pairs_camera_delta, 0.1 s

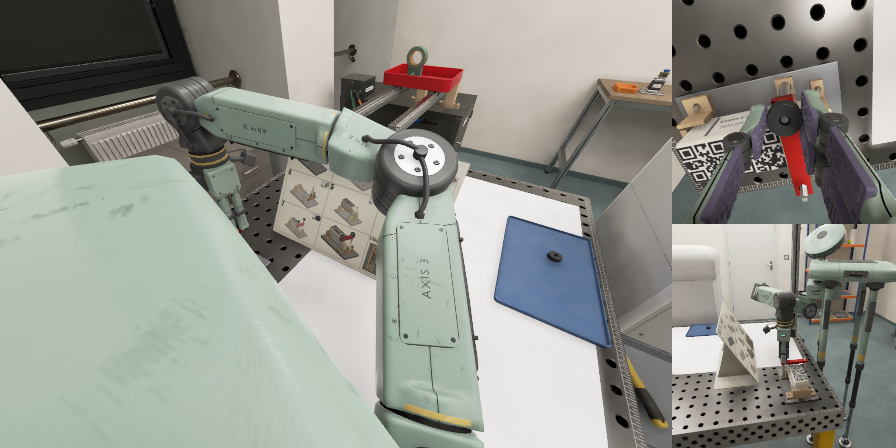R -232 -8 562, 0 75 66, 71 47 -53, 28. Base. Head 52 41. Camera 493, 0 -75 -66

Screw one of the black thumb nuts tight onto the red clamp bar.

position x=+1 y=+1 z=-1 rotation rx=+0.0 ry=+21.7 rz=+19.2 grip=-9 | base forward=+0 left=+0 turn_left=+0.0
